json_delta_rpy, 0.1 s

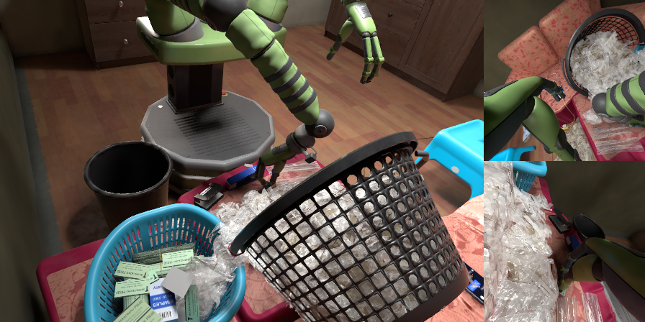R 630 -99 436, 5 6 -100, -56 -82 -8, 0, tips 12 35 146, 20 46 140, 6 47 141. L 618 81 795, 0 0 -100, -100 0 0, 118, tips 15 27 141, 23 -110 144, 6 -110 144. Camera 1186 -609 1150, -63 43 -64, 50 86 10

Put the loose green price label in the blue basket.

{"right": {"position": {"x": -0.1, "y": 0.5, "z": 0.5}}, "left": {"position": {"x": 0.0, "y": -0.1, "z": 0.0}}}
